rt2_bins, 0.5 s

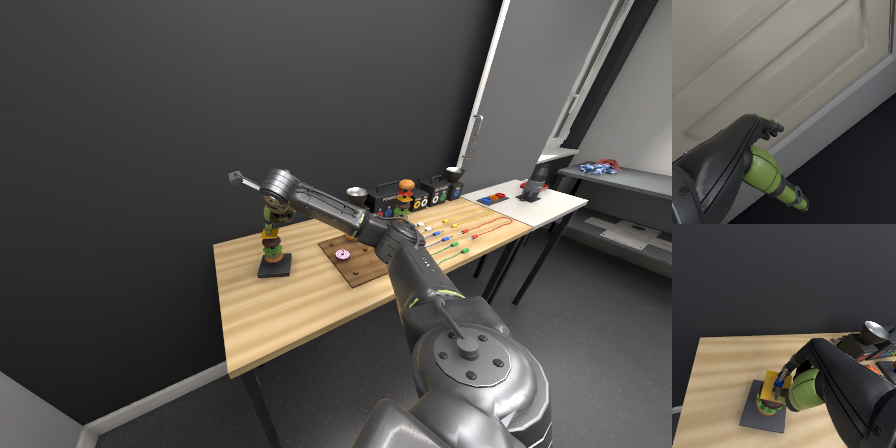R 600 -385 158, 30 19 -93, 57 -82 2, 3, tips 15 32 125, 16 57 126, 7 43 70, -10 41 61, -21 40 55. L 454 288 475, 96 -25 12, -23 -96 -16, 96, tips 15 12 123, 21 -106 124, 4 -106 125, -13 -107 122, -28 -104 102. Base. Head -50 31. Camera 80 -70 519, 55 -66 -52, -77 -64 0

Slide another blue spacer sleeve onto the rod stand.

0 128 128 126 128 128 128 255 128 128 128 128 128 128 128 128 128 128 128 128 128 128 128 128 128 128 128 128 128 0 128 128 128 128 128 128 128 128 128 128 128 128 128 128 128 128 128 128 128 128
